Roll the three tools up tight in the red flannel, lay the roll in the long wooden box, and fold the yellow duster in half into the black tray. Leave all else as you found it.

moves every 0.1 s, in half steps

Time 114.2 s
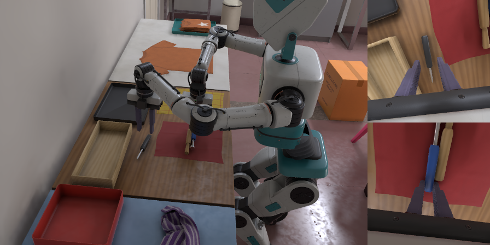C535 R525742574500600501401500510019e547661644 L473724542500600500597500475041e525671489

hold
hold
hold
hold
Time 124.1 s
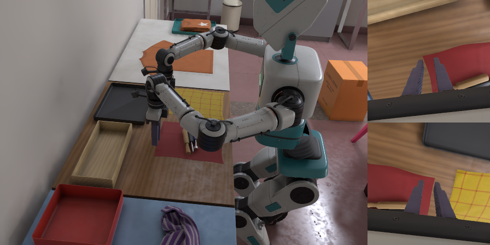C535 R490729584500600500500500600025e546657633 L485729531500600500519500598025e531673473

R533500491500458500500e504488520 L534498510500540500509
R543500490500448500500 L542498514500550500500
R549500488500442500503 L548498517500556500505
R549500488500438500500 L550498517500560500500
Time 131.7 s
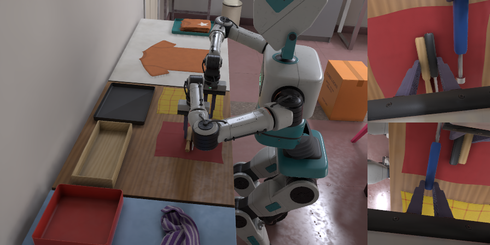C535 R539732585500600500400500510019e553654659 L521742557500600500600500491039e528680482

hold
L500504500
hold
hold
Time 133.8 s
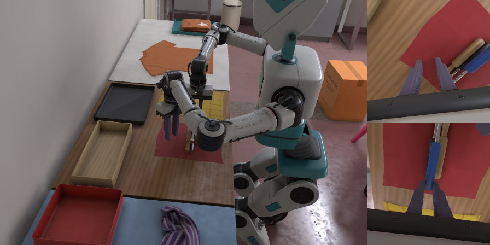C535 R524733574501600500400501510019e548657646 L498730540500600501566499575031e531674474

R486524491 L451498467498444502497
R495522497 L451498467498444502500
R500512498500498502510e499498496 L453496467500444500500
R500506500500498500507 L460496471500452500500
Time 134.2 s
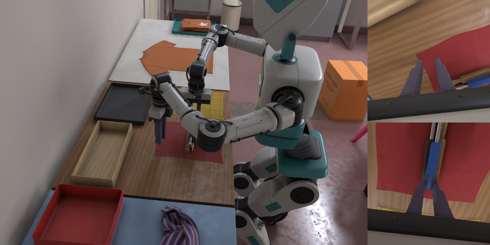C535 R523737574500600501400500509019e548659644 L487729533500600500529500596028e531674473

R500504500500500500500 L467498476500460502497
L477500484498472502500
L486500489498484500500
L493498495500492500500
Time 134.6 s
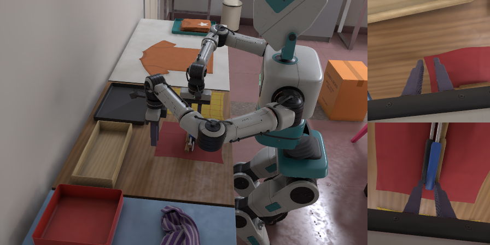C535 R523737574500600500400500509026e548659643 L483729530500600500510500599025e531674473

hold
hold
hold
hold
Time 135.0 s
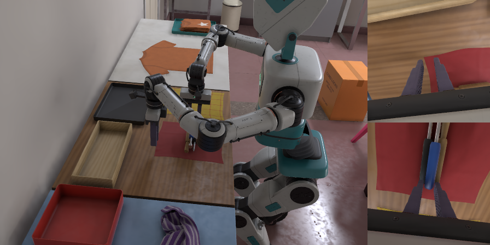C535 R523737574500600500400500509026e548659643 L483729530500600500510500600025e531674473

hold
hold
hold
hold
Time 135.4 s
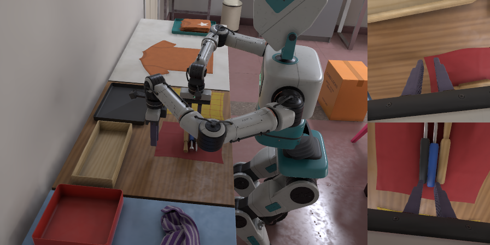C535 R523737574500600500400500509026e548659644 L483729530500600500510500600025e531674473

hold
R500478500
R496458503500504500500
R485460505500520500500 L500500500
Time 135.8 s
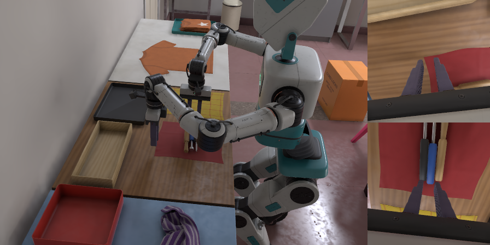C535 R522731574500600500401500512026e548657644 L483729530500600500510500599025e531674473

R473476507500536500500
R462490512500550500500
R456496515500558500500e498494492
R454500515500562500500e498496490
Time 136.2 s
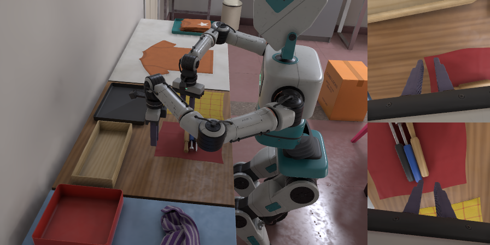C535 R514729577501600500413500549026e548655643 L483729530500600500510500600025e531674473

R452500514500562500500e498498488
R452500514500562500500e497500486
R452498516500562502500e497500486
R454498515500560502500e497502486
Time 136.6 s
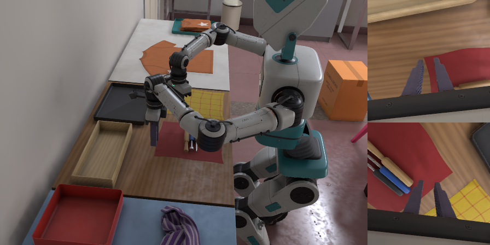C535 R503729580501600500446500584026e547655640 L483729530500600500510500599025e531674473

R454498515500560500500e497502482
R452500516500562500500
R454500513500560502500
R460498512500552502500
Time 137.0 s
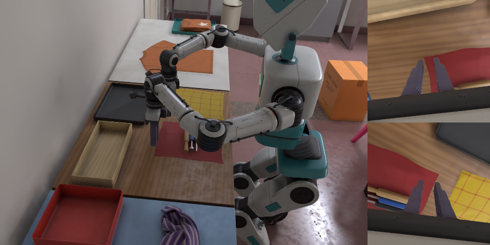C535 R493729583501600500488500599026e547656636 L483729530500600500510500599025e531674473

R465498511500544502500
R475500507500532500500
R485502505500520500500
hold
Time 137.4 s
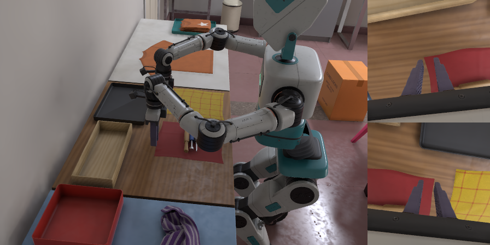C535 R488729584501600500510500600026e546658632 L483729530500600500510500599025e531674473

R498500500500502502500
hold
hold
R506498499500492500500 L505500503500506500500
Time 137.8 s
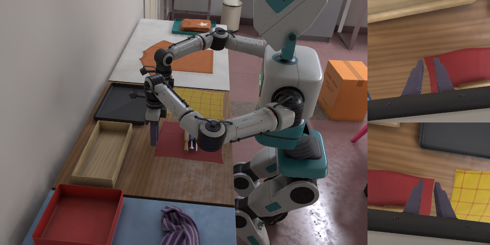C535 R488729584500600500509500600026e546658632 L483729530500600500510500599025e531674473

R514500497500482500503 L511502504500516500500
R524500495500470500500e503488518 L520504508500526500500e500494492
R533500493500458500507 L527504511500536500500
R542500494500450500500 L536504515500546500500
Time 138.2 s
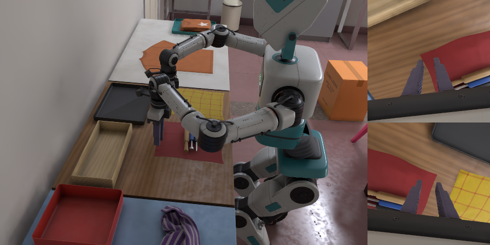C535 R494729583500600500483500599033e547656636 L488729532499600500533500594025e531673472

R545502491500442500504 L540506519500554500497
R547502491500438498500 L542506518500556500500
R549502490500438498504e507494523 L542504516500556498500
R551502492500440498500e506492521 L542506518500558498500
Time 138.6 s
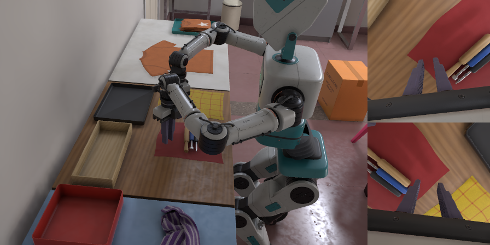C535 R505729581500600500441500581041e548655642 L497731536499600500569500572022e532674471

R549500492500440500504e506494521 L544506518500558500500
R549502490500440500500 L544506518500556500500
R549502490502440500503 L542506518500556498500
R549502490502438498500 L542506518500556498500
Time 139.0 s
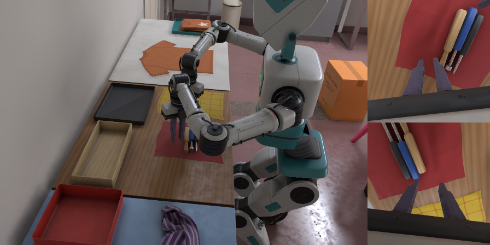C535 R516729579500600501411499545048e549655646 L506732540500600500593500536022e533675470

R547502493500440498503 L542506516500554500500
R542502494500448498500e504496509 L538504515500548500500
R535500493500456500500e503494504 L529504513500540498500
R526500495500468500500 L520504508500528498500e500496498
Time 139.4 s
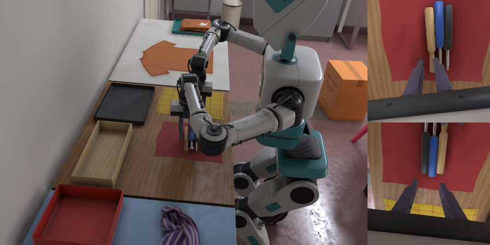C535 R524730578500600500401500512051e550654648 L513733543500600500600500505022e532676471

R516500497500480498500 L513502506502516500500
R508502498
R502502500500498500500 L502500500500502500500
R500500500 L500500500
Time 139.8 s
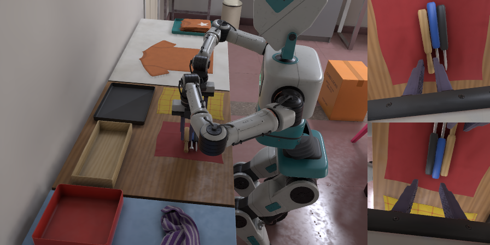C535 R526730578500600500400500503051e550655648 L515733543500600501600500497022e532676471

hold
hold
hold
L498516502
L499528504
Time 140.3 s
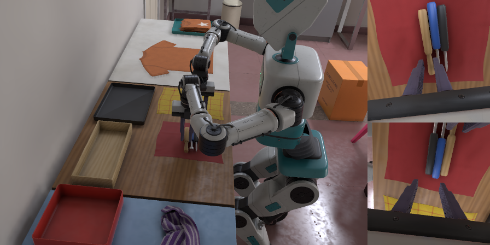C535 R526730578500600500400500503051e550655648 L515734544500600500600500497022e532676471

L499528504
L498520502
L498516500
L500514500
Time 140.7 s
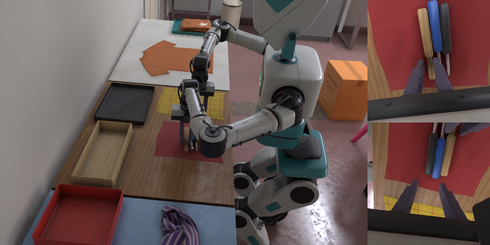C535 R526730578500600500400500503051e550655648 L514740544500600500600500497022e532679471

L500514500
L500512500500500500478
hold
L500502500
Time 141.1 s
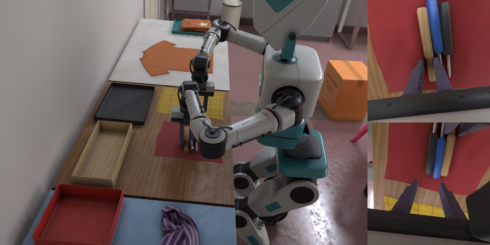C535 R526730578500600500400500503051e550655648 L514742544500600500600500497022e532680471

L500502500
hold
hold
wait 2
L496482501
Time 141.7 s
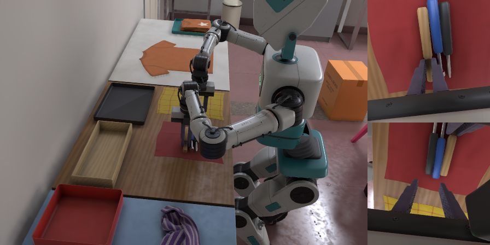C535 R526730578500600500400500503051e550655648 L515742544500600501600500497013e533680471

L491466498
L482462481
R500500498 L472466459500502500500
R499502486 L461476436500504500500
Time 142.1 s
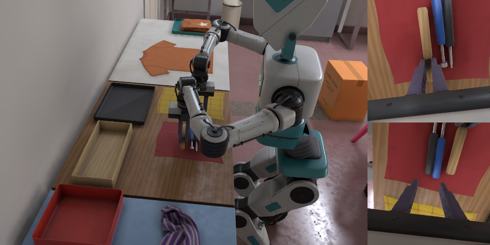C535 R526730578500600500400500503051e550655648 L512735541499600500600501497013e534677469

R496506470500500500503 L455486425500504500500
R494510450 L461490434500504500500
R493512434500498500500 L473494454
R494514428 L487498476498502500500
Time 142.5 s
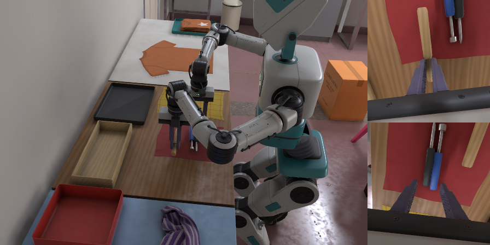C535 R525731569500600500400500503054e547656638 L503732527500600501600500494013e539675461

R495514432500498500500
R496510448
R497506466
R499502484
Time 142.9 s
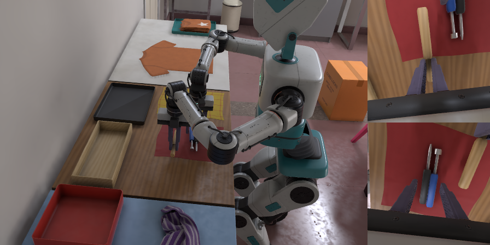C535 R524734556501600501400501501054e546659627 L502732525500600500600500493013e539675461

hold
hold
hold
R498514500500500500497e500502500
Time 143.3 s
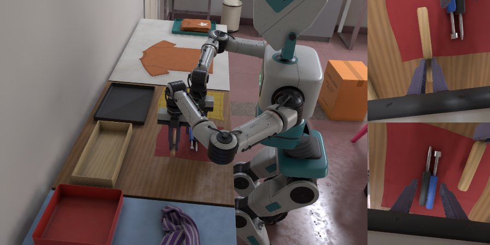C535 R524734555500600501400500502054e546659626 L502732525500600500600500493013e539675461

R498528500e500506498
R500534500
R500530500
R500522500500498500497 L500498500
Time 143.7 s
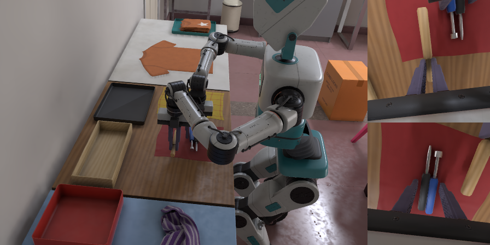C535 R524740555500600501400500502051e545662626 L502732525500600500600500493013e539675461

R500512500
R500506500500500500497
hold
R500502500500500500497
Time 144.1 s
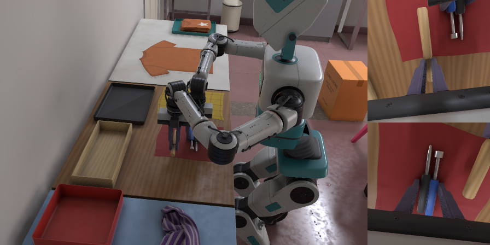C535 R524742555501600501400501501045e545663626 L502732525500600500600500493013e539675461

hold
R500500500500500500497
hold
R500498500500500502497
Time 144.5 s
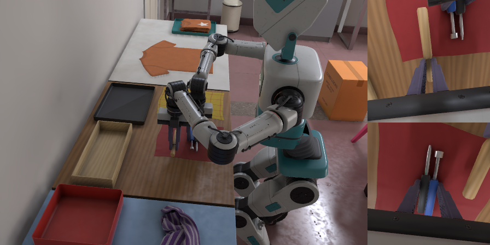C535 R524742555501600501400501501040e545663626 L502732525500600500600500493013e539675461

R498496498500502502500
R493492497500506500500
R487494496500510500500
R483498497500512500500
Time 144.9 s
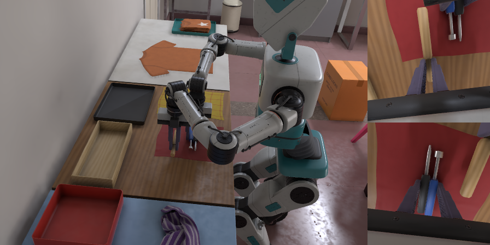C535 R522741555500600501400500505039e545662625 L502732525500600500600500493013e539675461

R487502496500510500500
R493504497500506500508
hold
R500502500
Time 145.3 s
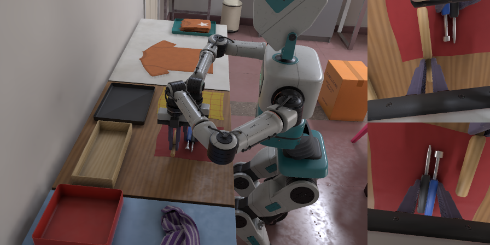C535 R521742554500600501401500510039e545663624 L502732525500600500600500493013e539675461

hold
hold
hold
hold
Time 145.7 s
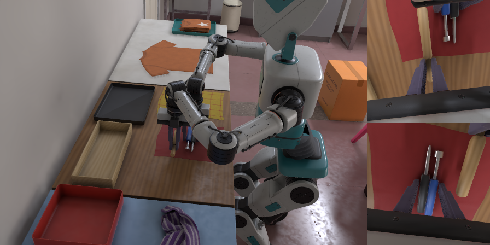C535 R521742554500600501401500510047e545663624 L502732525500600500600500493013e539675461

R502482508
R502464518
R497452527498508500500
R490452533500518500496
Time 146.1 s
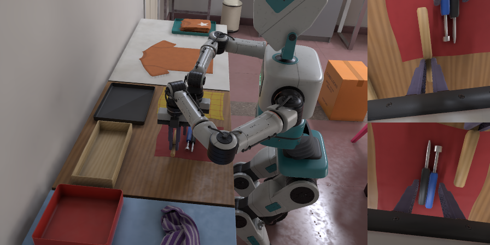C535 R521736558500600500401500512047e545660628 L502732525500600500600500493013e539675461

R478468533500532500500e504476522
R467488531500544498493e503486514
R461496530500552498500
R459496532500556500496
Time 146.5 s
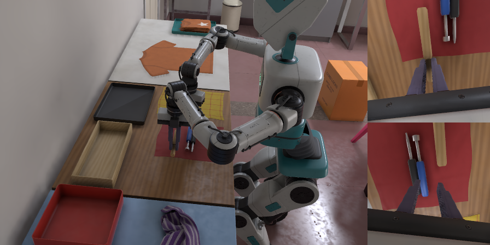C535 R514731564501600500409501542040e546657632 L502732525500600500600500493013e539675460

R459496532500558500500
R458496533500558500497 L503500504
R458498533502558500500 L513502516
R458496533502558500497e502494502 L526504530e491496508
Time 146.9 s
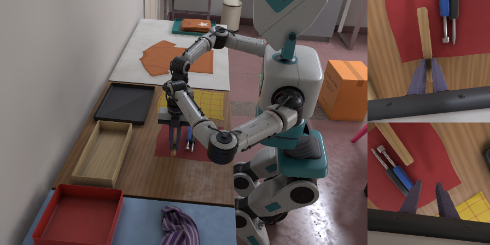C535 R506730571501600500432501574034e546657634 L503732526500600500600500493013e539675461

R458496533500558502500e502490502 L538504539
R458496533500558502496 L546504546
R459496532500556500500 L548506550
R461496530500554500500 L547506550
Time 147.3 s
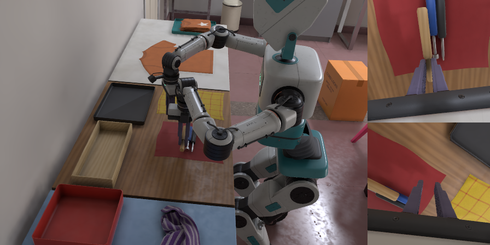C535 R497730578501600500471500596027e546657634 L511733535499600500600501493013e535676465

R464496525500548502500 L541504543502498498500
R472498522500540502500 L531504533
R481498516500528500500 L518502517
R488500511500518500497
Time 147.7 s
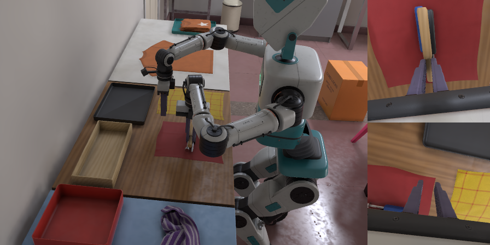C535 R489729584501600500506500600027e546658632 L519734544500600500600500494013e533677470

R493500504
L500500500
hold
hold
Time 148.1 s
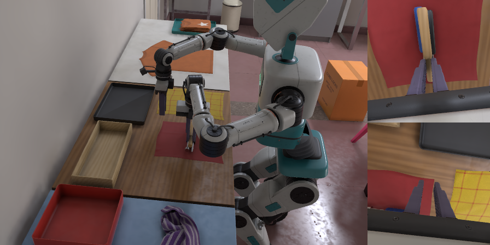C535 R488729584500600500510500600024e546658632 L520734544500600501600500494013e533677470

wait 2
L500504500
L500508500
L500510500
L500510500
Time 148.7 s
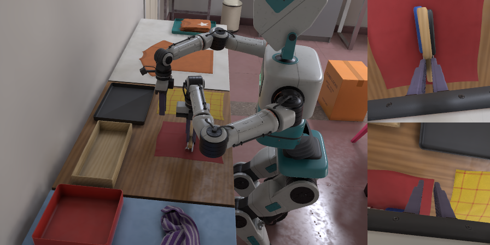C535 R488729584500600500510500600024e546658632 L520735544501600500600500494013e533677470

L500508500
L500506500500500502511
L500504500
L500502500
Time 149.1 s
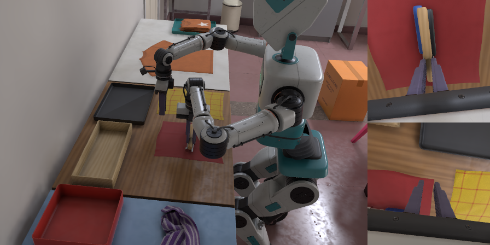C535 R488729584500600500510500600024e546658632 L520737544500600501600500494015e533678470

L500502500
hold
hold
hold
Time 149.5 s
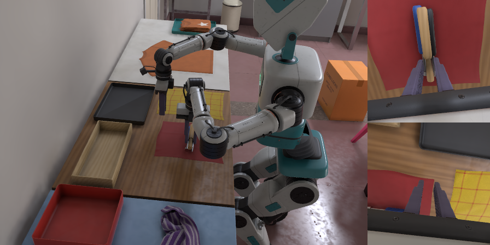C535 R488729584500600500510500600024e546658632 L520737544500600501600500494024e533678470

hold
hold
hold
hold
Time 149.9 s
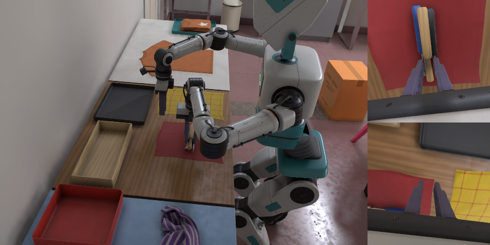C535 R488729584500600500510500600024e546658632 L520737544500600501600500494024e533678470

hold
hold
hold
hold
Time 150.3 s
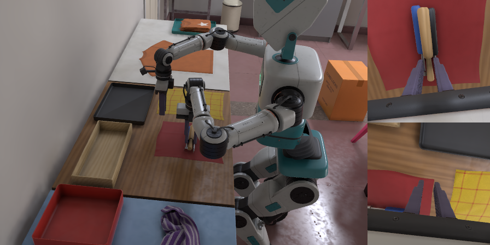C535 R488729584500600500510500600024e546658632 L520737544500600501600500494024e533678470

hold
hold
L500478500
L498460498500496500500
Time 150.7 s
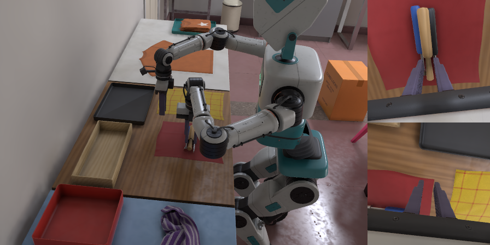C535 R488729584500600500510500600024e546658632 L520735544500600501600500494024e533677470

L485462495500482500500
L471476489500466498500
L458488486500452500500
L452496483500444500500e503490493
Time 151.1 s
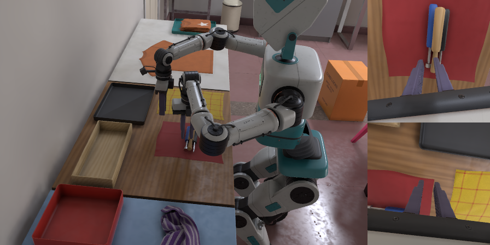C535 R488729584500600500510500600024e546658632 L514730542500600501598500518024e533675470

L449500481500440500500
L449500481500440500500
L449498481498440500500
L447498482498440500500
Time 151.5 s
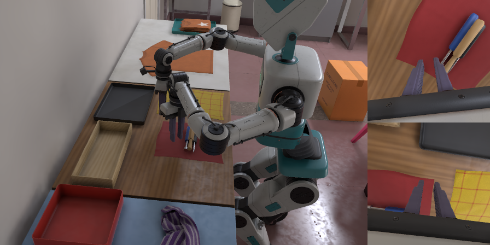C535 R488729584500600500510500600024e546658632 L503729537500600500580500560024e533674469

L448498482500440502500
L449500481500440502500
L449500481500440500500
L450500483500442500500
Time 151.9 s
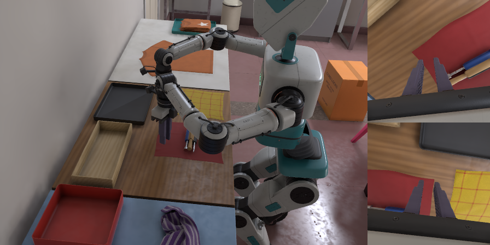C535 R488729584500600500510500600024e546658632 L492729533500600500545500589024e532674471

L456498484498448502500e496494509
L464498485498458502500e495488507
Re499498496 L476500491500470502500
L483500495500482500500
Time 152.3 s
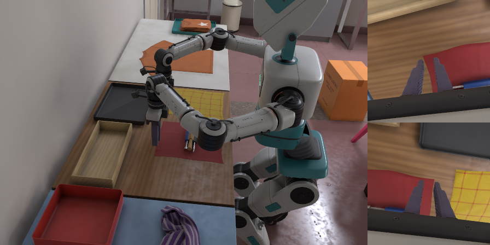C535 R488729584501600500510500600024e546658632 L484729530500600500514500599024e531672473

L491498498500492500500
hold
hold
hold
